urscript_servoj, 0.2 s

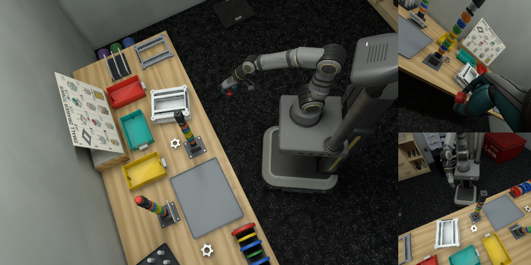R joints -6 -13 -20 131 22 29 -41, 418 -41 967, 0 0 -100, 98 18 0, 11, tips 14 23 104, 14 56 105, 5 38 53. Torso joints 493. Base. Camera 272 672 2268, 19 -35 -92, -98 -11 -16
servoj([-0.1089, -0.2243, -0.3523, 2.2895, 0.3788, 0.5023, -0.7166])
rq_move(220)
set_thumb([0.014, 0.023, 0.104])
set_index([0.014, 0.056, 0.105])
set_middle([0.005, 0.038, 0.053])
set_torso([0.493])
set_base([0.000, 0.000, 0.0000])

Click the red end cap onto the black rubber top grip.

servoj([-0.1025, -0.2270, -0.3454, 2.2873, 0.3759, 0.5072, -0.7124])
rq_move(255)
set_thumb([0.014, 0.032, 0.102])
set_index([0.014, 0.046, 0.102])
set_torso([0.517])
set_base([0.000, 0.000, -0.0005])
